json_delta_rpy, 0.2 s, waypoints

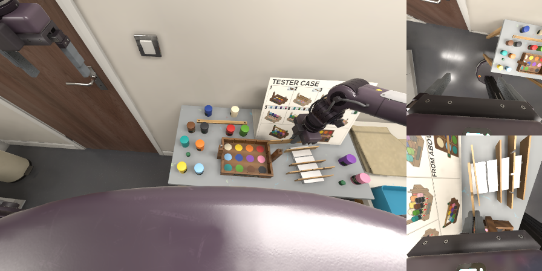R 423 -389 108, 0 2 -100, -100 -6 0, 3. L 422 332 472, 0 0 -100, 0 -100 0, 110. Base. Head 0 62. Camera 120 -1 727, 47 0 -88, 0 -100 0

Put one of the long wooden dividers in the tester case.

{"right": {"position": {"x": -10.0, "y": 100.0, "z": 10.0}, "rotation": {"roll": 2.2, "pitch": 0.2, "yaw": -4.3}, "grip": 0.00}, "left": {"position": {"x": -1.4, "y": -0.3, "z": 0.2}, "rotation": {"roll": -0.1, "pitch": -0.1, "yaw": 0.0}}, "base": {"forward": -0.2, "left": -0.4, "turn_left": 0.0}, "head": {"pan": 0.9, "tilt": -0.7}}
